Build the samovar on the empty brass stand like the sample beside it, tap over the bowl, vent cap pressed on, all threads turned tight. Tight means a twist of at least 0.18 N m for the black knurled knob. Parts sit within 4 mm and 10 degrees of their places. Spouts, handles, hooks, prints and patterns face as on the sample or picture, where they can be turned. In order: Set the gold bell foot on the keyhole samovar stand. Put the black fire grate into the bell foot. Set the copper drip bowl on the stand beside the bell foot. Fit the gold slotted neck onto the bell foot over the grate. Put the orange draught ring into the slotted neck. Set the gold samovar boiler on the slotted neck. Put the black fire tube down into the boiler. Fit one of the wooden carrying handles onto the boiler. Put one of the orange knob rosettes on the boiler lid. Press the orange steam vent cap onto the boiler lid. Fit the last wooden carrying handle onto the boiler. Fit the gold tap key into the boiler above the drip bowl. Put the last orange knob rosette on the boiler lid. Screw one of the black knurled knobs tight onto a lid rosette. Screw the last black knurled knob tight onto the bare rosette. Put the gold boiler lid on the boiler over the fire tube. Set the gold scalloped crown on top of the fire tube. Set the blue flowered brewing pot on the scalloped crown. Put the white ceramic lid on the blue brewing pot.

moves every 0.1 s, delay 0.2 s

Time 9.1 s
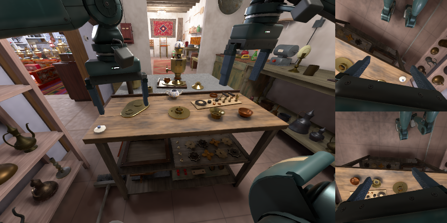C532 R552525329499600500408500462110e607505293 L469542321500600500408500461110e416500270 E477533

hold
R500498500 L500498500
R500493500e500493500 L500493500e500493500
R500487500e500486500 L500487500e500486500
R500482500e500481500 L500482500e500481500
R500477500e499479500 L500477500e501479500
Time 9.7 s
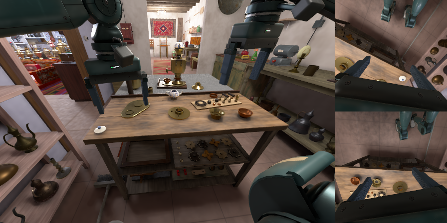C532 R552525329499600500408500462110e607505293 L469541321500600500408500461110e416500270 E477533

R500475500e499478500 L500475500e501478500
R500476500e499478500 L500476499e501479500
R500480500e500480500 L500480500e500480500
R500480500e500480500 L500480500e500480500
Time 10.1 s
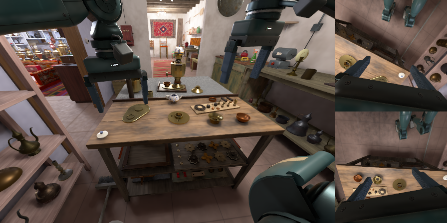C532 R552523329499600501408500462110e607504293 L469540321500600500408500461110e416499270 E477533

R500481500e500480500 L500481500e500480500
R500481500e500481500 L500481500e500480500
R500481500e500481500 L500481500e500481500
R500481500e500481500 L500480500e500481500
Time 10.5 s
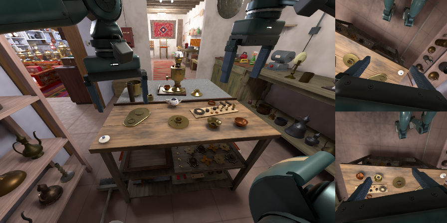C532 R552523329499600501408500462110e607504293 L469540321500600500408500461110e416499270 E477533

R500482500e500481500 L500481500e500481500
R500481500e500481500 L500482500e500481500
R500482500e500482500 L500483500e500482501
R500482500e500482500 L500482500e500482501
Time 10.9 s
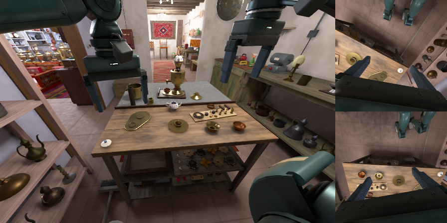C532 R552523329499600500408500462110e607504293 L469540321500600500408500461110e416499270 E477533

R500483500e501482500 L500483500e500481500
R500488500e502484500 L500487500e498483501
R500494500 L500494500e499490501
hold
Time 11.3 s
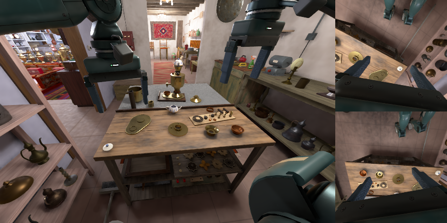C532 R552525329499600500408500462110e607505293 L469541321500600500408500461110e416500270 E477533

hold
hold
hold
R489502500500499504500 L497503499500507499500
R475505500499497509500e497506510 L492507498499514499500
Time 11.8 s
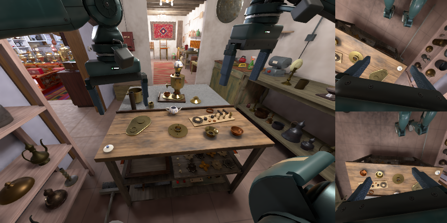C532 R552525329499600500408500462110e607505293 L469542321500600500408500461110e416500270 E477533

R462507499498496513500e495511516 L488512496499521498500
R453508498497496517500 L487516494499528498500
R444506494495496522500 L486520491499534497500
R436502491493496525500 L484521488500539497500e476520496
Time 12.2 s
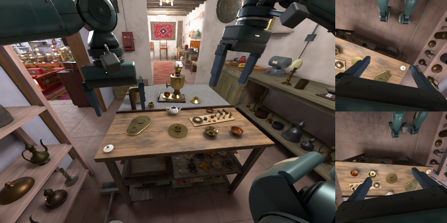C532 R539527329484599498411485458110e605508298 L465546320503600499401502486110e409505270 E477533

R434498489491498527500 L483522488501540497500e475519493
R435494486489500528500 L484522487501540496500e476520492
R437488486487502528500 L484521487502540497500
R438482487485504529500e491504511 L484521486503541497500
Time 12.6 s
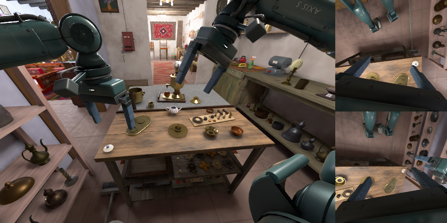C532 R512528325450585486425449459110e602509304 L458555315506600497410507543110e398514268 E477533

R440477490482508530500e492505511 L484521486504541497500
R443472494478511530500e491508513 L484521485504540497500
R450470502475514529500e491512514 L485519485505539498500
R457471511473517527500e491514514 L484519484506539499500
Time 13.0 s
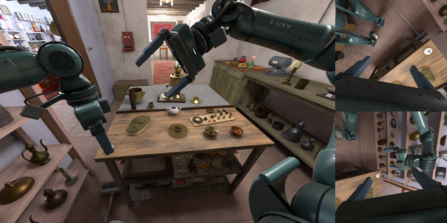C532 R485519319418551474453414481110e597512309 L451565309509600498452506588110e388524262 E477533

R466476520471519524500e492516514 L484519484506539500500
R474482527470521521500e491517514 L485518484507539500500
R483491535469522518500e493518512 L485517484507538501500
R489500539468522515500 L485517483507538503500
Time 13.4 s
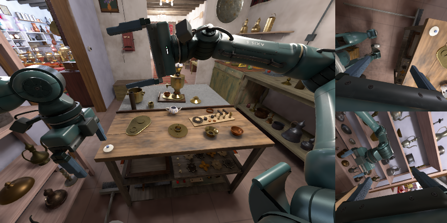C532 R468508325401506487490405529110e593518316 L444574302510599501510498599110e380532254 E477533

R496509541468523512500 L484517483508538504500
R503517542468523510500 L483515483508538505500
R509525541468524509500 L482514483509538507500
R514533540468524508500e496519506 L482512484509537509500e489504472
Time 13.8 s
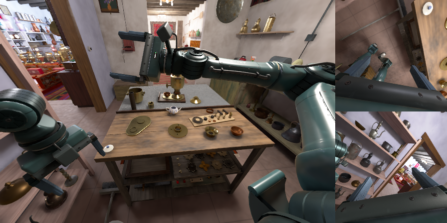C532 R464509343403487523525431568110e591526320 L437581294508599508564489576110e374538243 E477533

R519541536468525506500 L483508488507529510500e493499477
R524548532469525504500 L483505492505518510500
R528555525470525501500 L476503492503505509500
R531560517471525498500 L470502491501495507500
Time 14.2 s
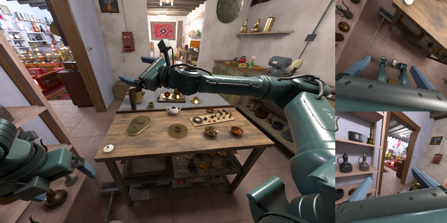C532 R471524359420499560558473577110e589532322 L429585288501598518593493536110e370538232 E477533

R532563507472524495500 L480502493
R532564497472521492500 L493501497500498501500
R531562487473517489500e496500502
R529559478475514487500e497497502
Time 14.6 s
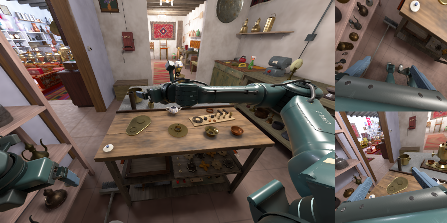C532 R485551365447533578583500556110e589535323 L420586285492598519593500538110e368539225 E477533

R523551472477509487500
R519542470479504487500
R528534477481502489500
R535526488484503492500
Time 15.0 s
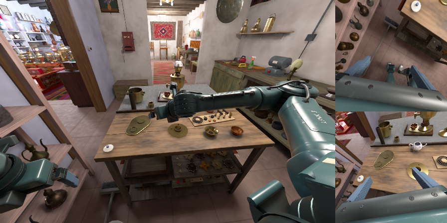C532 R496576355469568567592502540110e587535323 L420586285492598519592500538110e368539225 E477533

R525515496491502496500
hold
R500500500
hold
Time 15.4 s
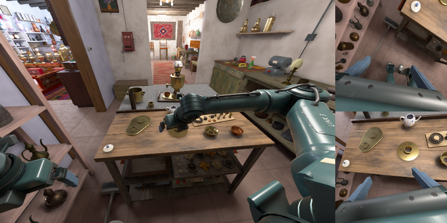C532 R507585350478582553593500537110e593537320 L420586285492598519592500538110e368539225 E477533

hold
hold
B500499501
B501497503
B502493506
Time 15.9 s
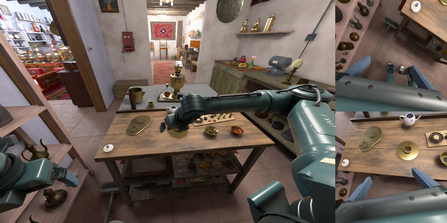C532 R507585350478582553593500537110e594537320 L420586285492598519592500538110e368539225 E477533

B503489509
B503485512
B504481515
B505478518
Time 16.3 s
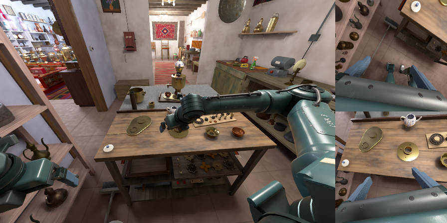C532 R507585350478582553593500537110e594537321 L420586285492598519592500538110e369539225 E477533

B507475521
B507473524
B508470526
B508468527
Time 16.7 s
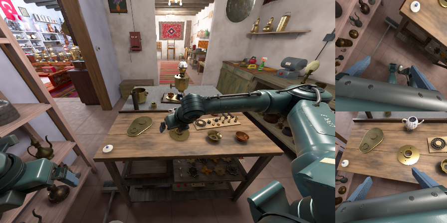C532 R507585350478582553593500537110e594537322 L420586285492598519592500538110e370539225 E477533

B509466528
B509465529
B509464530
B510463531
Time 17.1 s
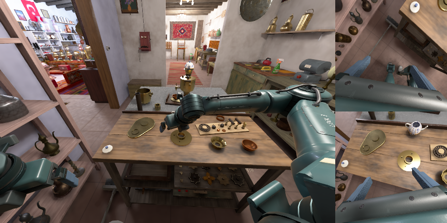C532 R507585350478582553593500537110e594537322 L420586285492598519592500538110e370539225 E477533

B510462532
B510463532
B510463532
B509464531
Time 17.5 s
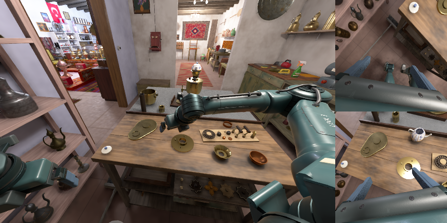C532 R507585350478582553593500537110e594537322 L420586285492598519592500538110e370539225 E477533

B509465529
B509467528
B508469527
B507470525
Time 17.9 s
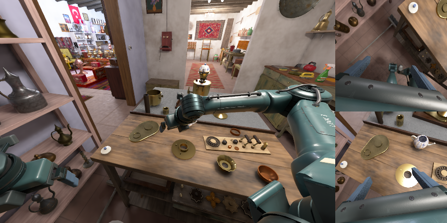C532 R507585350478582553593500537110e594537322 L420586285492598519592500538110e370539225 E477533

B507473523
B506476520
B505479517
B504482515
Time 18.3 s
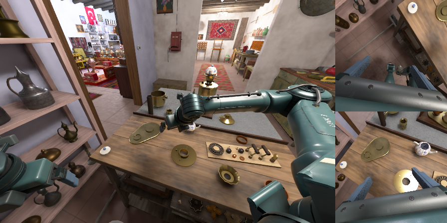C532 R507585350478582553593500537110e593536321 L420586285492598519592500538110e369539225 E477533

B504486512
B503490509
B501494506
B500497503
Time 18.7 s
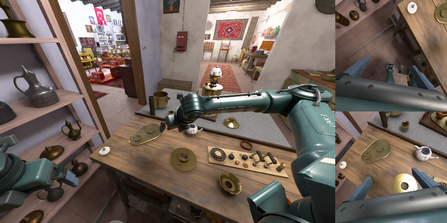C532 R507585350478582553593500538110e593537320 L420586285492598519592500538110e368539225 E477533

hold
hold
R504501504500501500460
R509502509501503500460
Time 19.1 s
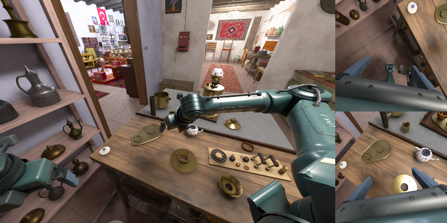C532 R507585350478582553593500538110e593537320 L420586285492598519592500538110e368539225 E477533

R516504517502505501460
R523506525503507501467
R530508531504509501500
R535509535505510501500
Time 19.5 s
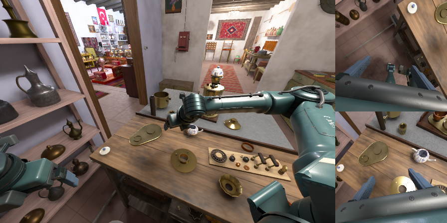C532 R512586356481580556595500532082e598538317 L420586285492598519592500538110e368539225 E477533

R538510536505511501500
R539510536505511501500
R539509535505511500500
R540509534505511500500
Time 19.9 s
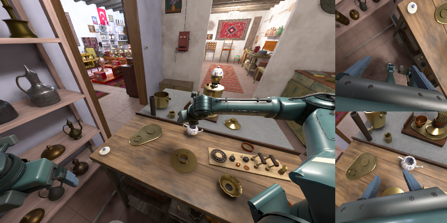C532 R528590371489576564599500517063e605541311 L420586285492598519592500538110e368539225 E477533

R540510532504511500500
R542510531505511500500e505500496
R542510530505511500500
R543510529505511499500
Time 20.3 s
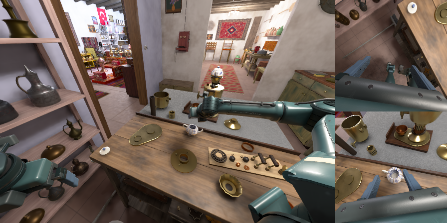C532 R545594386500572570600500500063e608543308 L420586285492598519592500538110e368539225 E477533

R544512527505511499500
R544511526505511499500
R546511524505511499500
R545511522505510499500
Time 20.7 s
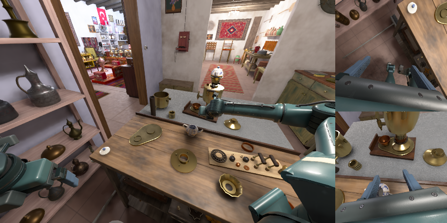C532 R565599399513566574599500483063e608545307 L420586285492598519592500538110e368539225 E477533

R547512520505511498500
R547512518505511498500
R548512515505511498500
R549512512504511498500e496504504
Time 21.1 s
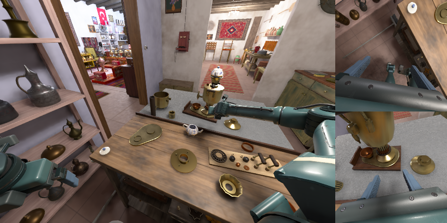C532 R585605409527560575594500466063e608547308 L420586285492598519592500538110e368539225 E477533

R550513510504511498500e495504504
R549512508505511498500e494505505
R544511503504509498500e496507504
R536509501503508498500
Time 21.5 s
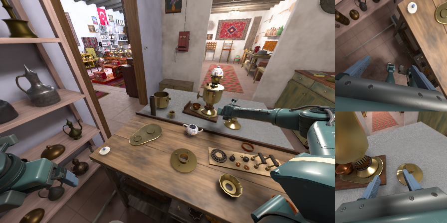C532 R607610414541555573587500451063e605549310 L420586285492598519592500538110e368539225 E477533

R525506500502506498500
R515504499501503499500
R507502499
hold
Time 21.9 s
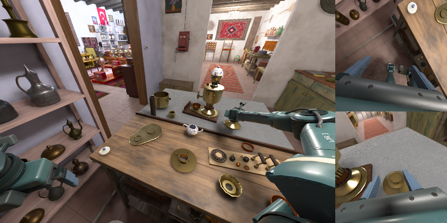C532 R622614415550551570581500442063e604552311 L420586285492598519592500538110e368539225 E477533

hold
hold
hold
R502503503501501500500
R504508506
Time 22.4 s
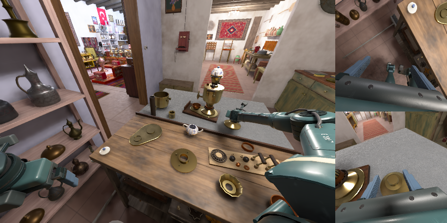C532 R623614414550551570581500442063e604552310 L420586285492598519592500538110e368539225 E477533

R503516506501500501500
R503521505
R501519503
R500514501
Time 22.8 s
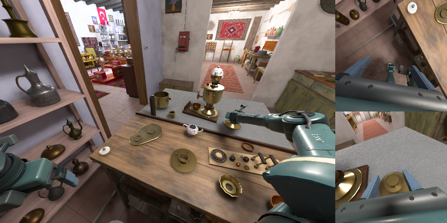C532 R624621417550550571581502441063e600556314 L420586285492598519592500538110e368539225 E477533

hold
R500502499
hold
R501500500500500500460
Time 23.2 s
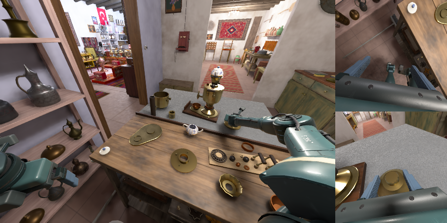C532 R624624417550550571581502441063e598558315 L420586285492598519592500538110e368539225 E477533

R501500500500500500460
R500500500500500500460
R499500500500500500460
R500500500500500500460
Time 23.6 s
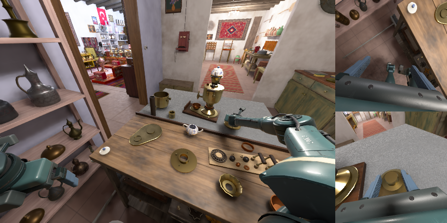C532 R624624417550550571581502441044e598558314 L420586285492598519592500538110e368539225 E477533

R500500500500500500464
hold
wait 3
R500495500
R500489500
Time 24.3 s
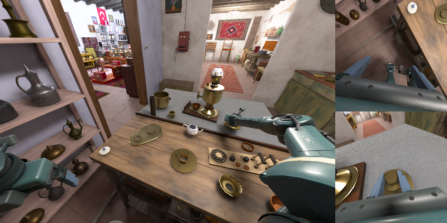C532 R624624417550550571581502441035e598558315 L420586285492598519592500538110e368539225 E477533

R500481500
R496477498
R485477492
R473480485
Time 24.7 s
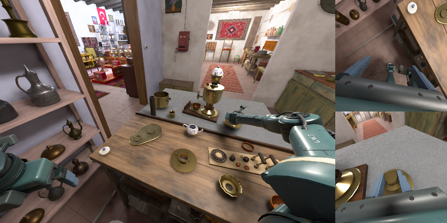C532 R624618417550550570581502441035e602554312 L420586285492598519592500538110e368539225 E477533

R464481481
R459482479
R456483479
R454484480e501492500
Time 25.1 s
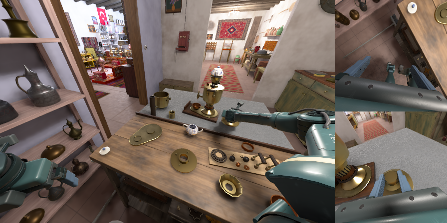C532 R609610408550550571581502441035e607550308 L420586285492598519592500538110e368539225 E477533

R453485481500497500500
R452486482500494500500
R451489483500489500500
R448490485501484500500
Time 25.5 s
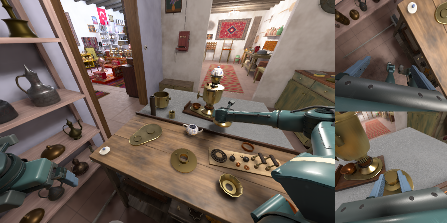C532 R589603400547550572583501445035e608547307 L420586285492598519592500538110e368539225 E477533

R448491485501482500500
R447493485500482500500
R446494485500482500500
R445495486500482500500e494497507
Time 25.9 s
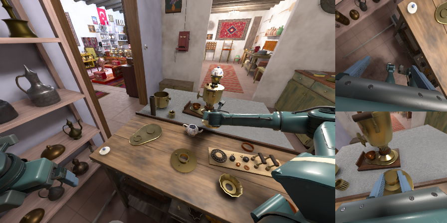C532 R566599393527550582595502468035e608547307 L420586285492598519592500538110e368539225 E477533

R446497486500483500500
R446497487500483500500
R447500487500482500500
R445500487500482500500
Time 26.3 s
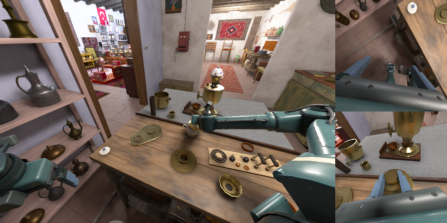C532 R542598387505550586600501494035e605547311 L420586285492598519592500538110e368539225 E477533

R446502488500484500500
R446503489500486501500e476502518
R448505490500492500500
R449506492500497500500
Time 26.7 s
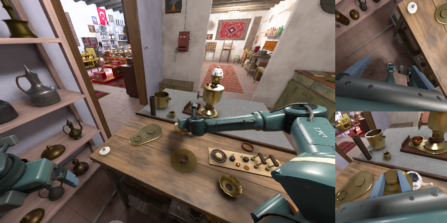C532 R518600382483550585598502519035e596549318 L420586285492598519592500538110e368539225 E477533

R449509493
R453513497
R464521505
R479526513
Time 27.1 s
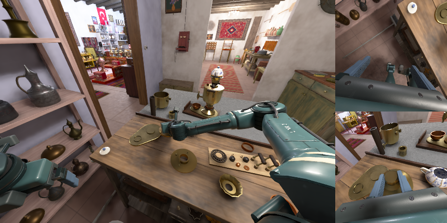C532 R496604379481550584598501521035e578554327 L420586285492598519592500538110e368539225 E477533

R502522517
R520514517
R523508513
R515504507
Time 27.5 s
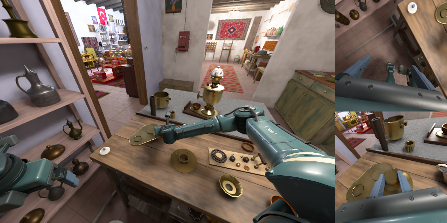C532 R495614386481550584598502521035e573559327 L420586285492598519592500538110e368539225 E477533

R508500503
R503499501
hold
hold
